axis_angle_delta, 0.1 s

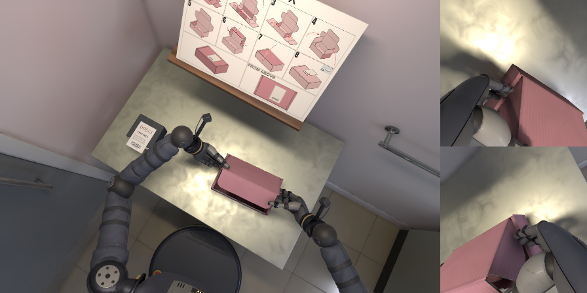R 508 -158 150, -2 93 -36, 57 -28 -77, 96, tips 15 -9 123, 21 104 125, 4 102 126, -13 104 122, -28 103 103. L 548 68 152, -21 -91 -36, -26 -30 92, 96, tips 15 10 124, 21 -104 125, 4 -104 126, -12 -104 122, -28 -103 103. Base. Camera 381 16 1231, 20 8 -98, 40 -92 0

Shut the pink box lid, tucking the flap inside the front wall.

right position: -0.5 -0.1 -0.7; rotation: -0.80 -0.07 0.59 5.9; gripper: 8.3; thumb: -0.2 0.4 0.1; index: 0.0 0.0 0.0; middle: 0.0 0.1 0.0; ring: 0.0 0.0 0.0; little: 0.0 0.0 0.0
left position: -0.4 0.4 -0.4; rotation: 0.75 -0.10 -0.65 7.7; thumb: 0.0 0.0 0.0; index: 0.0 0.0 0.0; middle: 0.0 0.0 0.0; ring: 0.0 0.0 0.0
base: 0.0 0.0 0.0
